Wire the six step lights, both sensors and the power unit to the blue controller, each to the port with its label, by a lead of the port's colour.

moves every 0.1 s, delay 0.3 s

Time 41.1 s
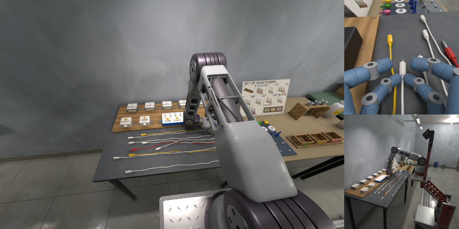C545 R583666381586550505505501400022t518481631i518519630m482510647r482492648e534545351 E494545

Rr500521489
Rm500486493
hold
Rr500520489
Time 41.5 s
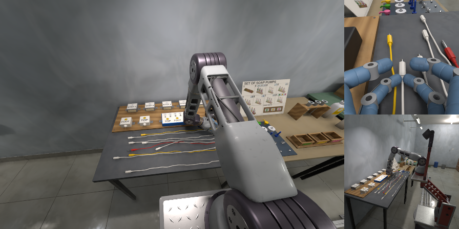C545 R583666381587550505505501400022t518481631i518519630m482509646r482493647e534545351 E494545

Rm500485493
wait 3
Rm500503500r500492500
Rm500504500r500489499
Rm500505500
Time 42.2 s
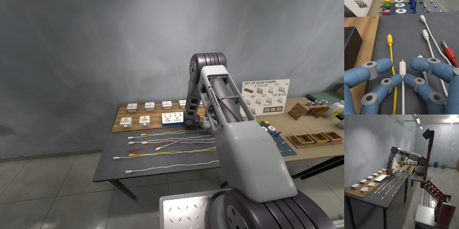C545 R583667381587550505505501400022t518481631i518519630m482510646r482494646e534545351 E494545

Rr500491500
Rm500501500r500498501
Rm500499500r500501502
Rr500502502
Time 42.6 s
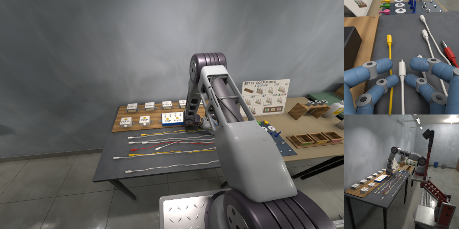C545 R583667381587550505505501400022t518481631i518519630m482514646r482485645e534545351 E494545

hold
hold
R500493500r500501500
R499484500
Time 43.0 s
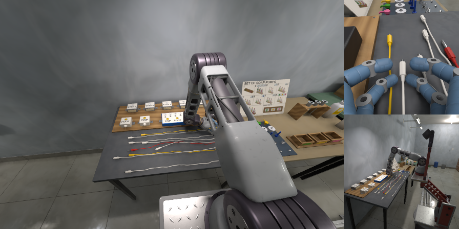C545 R583667381586550505505501400022t518481631i518519630m482513646r482486647e534545351 E494545

R495477500
R492476500499500500500
R490482499
R491492499499501500500
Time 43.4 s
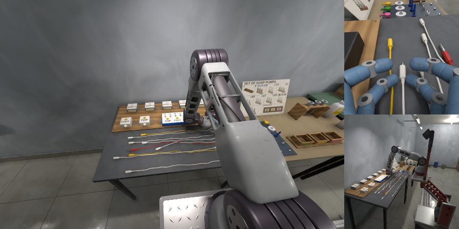C545 R582661381586550505505501400022t518481631i518519630m482513646r482487647e533539349 E494545

R494504500
R498512500
R499510500
hold
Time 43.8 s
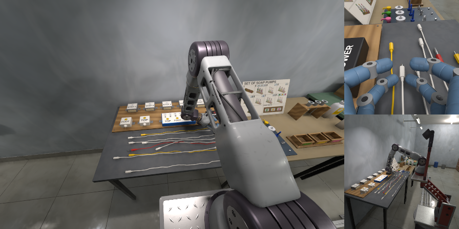C545 R578657381586550504504499400022t518481631i518519630m482513646r482487647e531536348 E494545

R500500500
hold
Rm500495500r500505500
hold
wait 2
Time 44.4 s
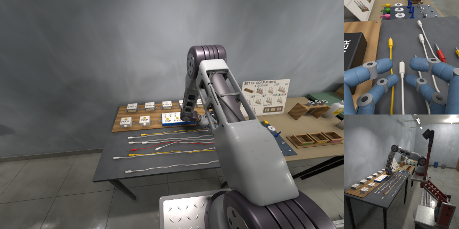C545 R578659380586550503504499400022t518481631i518519630m482513646r482487647e530539348 E494545

Rm500499500
hold
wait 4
R509502500500500503500
R517504500500499507500
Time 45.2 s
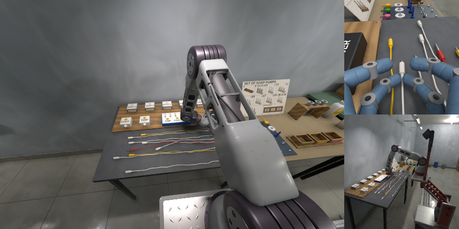C545 R578659380586550503504499400022t518481631i518519630m482508646r482492647e530538348 E494545

R522505500500499509500
R521507501500499509500
R514510500
R506510499500500502500
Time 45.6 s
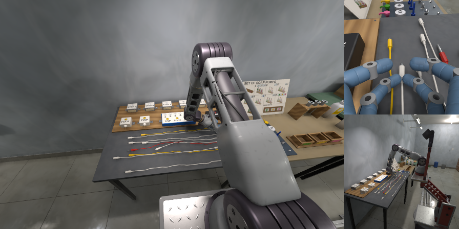C545 R584661381582557504505500400022t518481631i518519630m482508646r482492647e537536348 E494545

R501507496
R500503493
R497496494500500499500r500501500
R495490497500500498500
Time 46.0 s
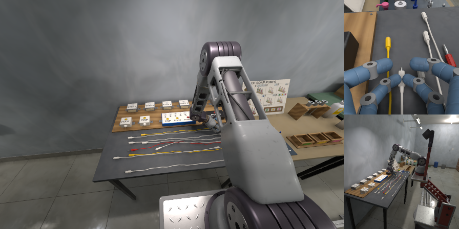C545 R588665380579561504505500400022t518481631i518519630m482508646r482492647e541536349 E494545

R488490499501500495500
R483494500501500492500
R481496500500500492500
R484497499500500493500
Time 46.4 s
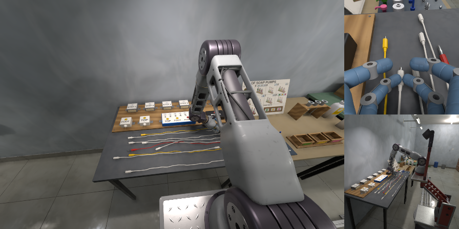C545 R585662378581558505506501400022t518481631i518519630m482508646r482492647e538535348 E494545

R490498499500500495500
hold
R500500500
hold
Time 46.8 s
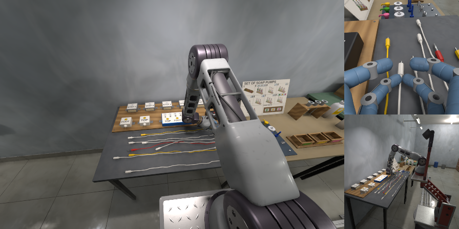C545 R579660378587550505506500400022t518481631i518519630m482508646r482492647e530538348 E494545

Rm500505500r500495500
hold
Rm500504500
hold
Rr500499500
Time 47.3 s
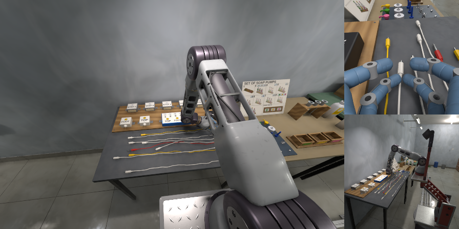C545 R579660378587549505506500400022t518481631i518519630m482511646r482489647e530539349 E494545

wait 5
R504504502500502501500
R508508503500504501500
R509511503500504500500
R506512502500502500500
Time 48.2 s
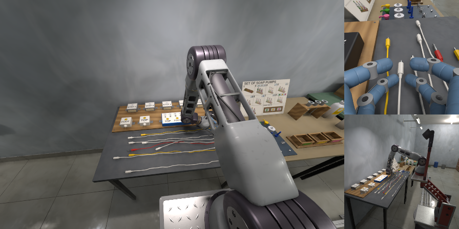C545 R579661378587550504504500400022t518481631i518519630m482513647r482487647e531539349 E494545

R504512501
R503510500
R502506500
R502502500
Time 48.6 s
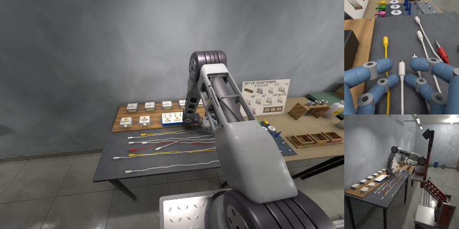C545 R582666379587550501501500400022t518481631i518519630m482513647r482487647e533544351 E494545

R503502500r500499500
Rm500500501r500498501
Rr500497501
Rm500501502r500496502
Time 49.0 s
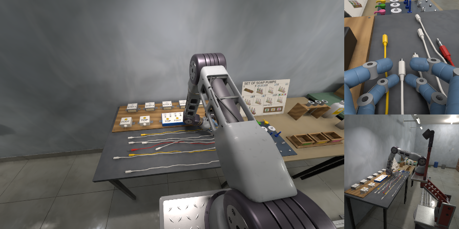C545 R583667379587550501501500400022t518481631i518519630m482513646r482488646e534545351 E494545

Rm500496502r500502502
Rm500492501r500507501
Rm500490500r500510500
Rm500488498r500512499
Rm500487496r500514497
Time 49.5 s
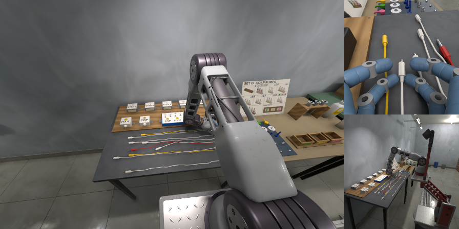C545 R583667379587550501501500400022t518481631i518519630m482511648r482488647e534545351 E494545

Rm500488493r500514494
hold
Rm500502497r500496498
Rm500502497r500493498
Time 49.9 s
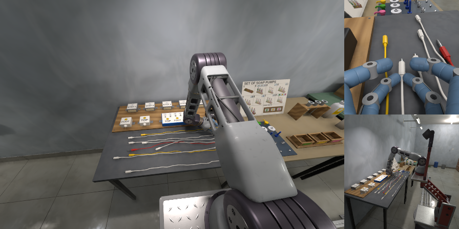C545 R583666379587550501501500400022t518481631i518519630m482509650r482491650e534545351 E494545

Rm500501497r500492498
Rm500498497r500496498
R499502500m500495498r500499499
Rm500494500r500504501
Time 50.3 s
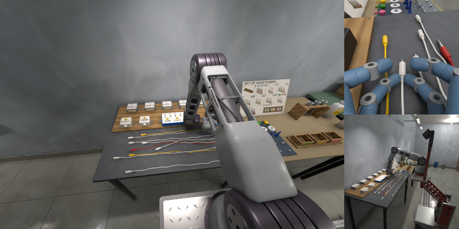C545 R583667379587550501501500400022t518481631i518519630m482511646r482489646e534545351 E494545

Rm500498502r500510501
Rm500499503r500510501
Rm500485491r500521489
Rm500482489r500519489
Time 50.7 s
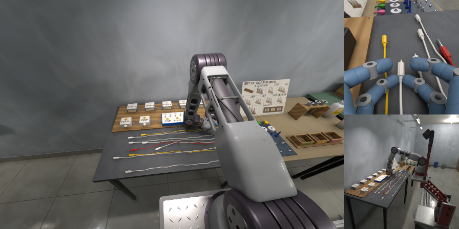C545 R583667379587550501501501400022t518481631i518519630m482508645r482488646e534545351 E494545

Rr500517490
Rm500484491r500516492
hold
hold
